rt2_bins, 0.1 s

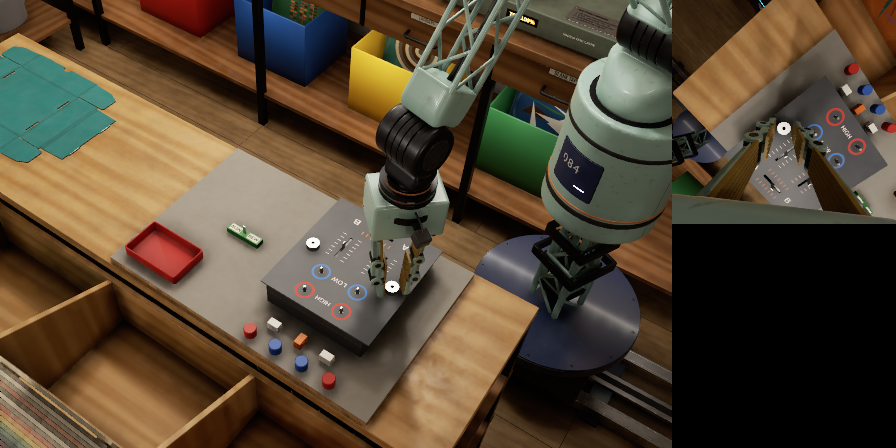R 736 137 100, 0 0 -100, 94 -35 0, 33. Base. Camera 1253 761 1154, -35 -56 -75, -87 49 4

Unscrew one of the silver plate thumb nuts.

0 128 128 128 128 128 97 207 128 128 128
